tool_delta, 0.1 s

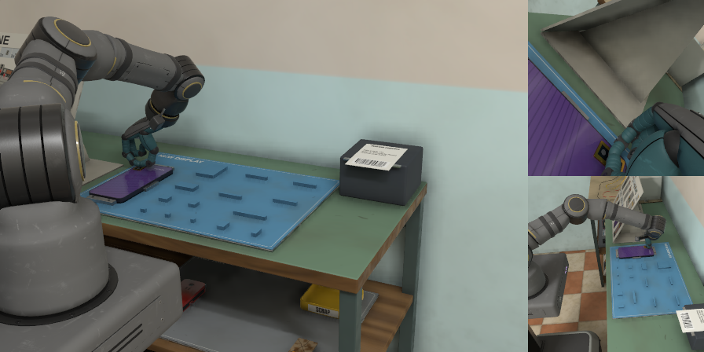R -255 445 1194, 0 100 1, -89 -1 45, 0, tips 14 34 89, 16 42 90, 6 37 56. Base. Camera 1278, -1 36 93, 100 3 0

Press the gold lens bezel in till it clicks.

R501498508501500500500t502509496i501492496m500501496 B500500500
